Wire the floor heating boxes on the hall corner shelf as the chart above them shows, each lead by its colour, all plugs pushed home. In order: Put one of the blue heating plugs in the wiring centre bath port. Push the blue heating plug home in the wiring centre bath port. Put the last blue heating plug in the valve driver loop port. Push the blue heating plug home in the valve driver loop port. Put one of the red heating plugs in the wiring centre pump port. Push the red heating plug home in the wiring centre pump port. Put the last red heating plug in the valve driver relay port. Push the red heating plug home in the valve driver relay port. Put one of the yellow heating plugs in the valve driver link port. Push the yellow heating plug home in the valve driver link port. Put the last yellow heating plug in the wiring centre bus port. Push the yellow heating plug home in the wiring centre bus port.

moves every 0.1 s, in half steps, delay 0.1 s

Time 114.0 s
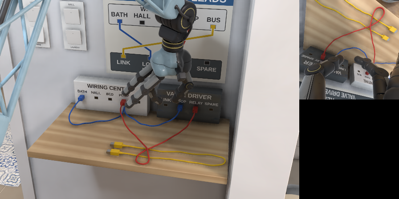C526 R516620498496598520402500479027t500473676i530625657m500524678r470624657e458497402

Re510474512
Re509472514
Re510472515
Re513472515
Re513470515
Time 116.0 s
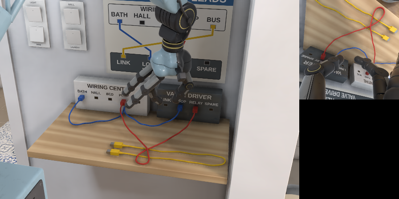C526 R516620498496598520402500479027t500473676i530625657m500524678r470624657e471469419

Re511486509
Re508488509
Re506490508
R500498500
Re505494503
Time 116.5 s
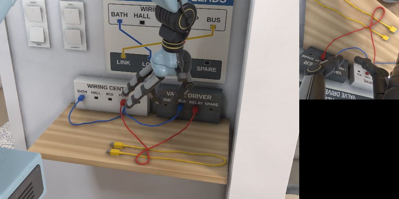C526 R516620498496598520402500480027t500473676i530625657m500524678r470624657e474466421

hold
hold
hold
hold
R487502490497490500500
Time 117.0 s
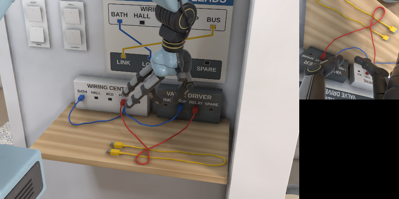C526 R516620498496598520402500479027t500473676i530625657m500524678r470624657e474465422

R470506480497476500500
R454510471496464498500e518490477
R443512464496456498500e527490470
R435516460496448498500e531492469
R431516459495446497500e530494470
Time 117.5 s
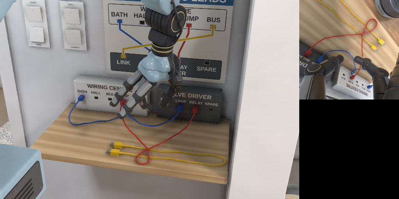C526 R506622491492599515412500452027t500473676i530625657m500524678r470624657e477463418

R431516459495446497500e526496472
R431516459495446497500e523500478
R432518460495446497500e523502481
R435520460497446497500e524506485
R448528466497448497500e532518491
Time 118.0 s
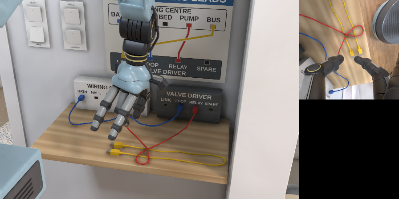C526 R487627480491599506448501415027t500473676i530625657m500524678r470624657e484462411

R460538474497450500500e543530498
R473548481497454500500e554544502
R483550486500458500500e559550502
R488544489500464500500e554548502
R491534492500472500500e543540501
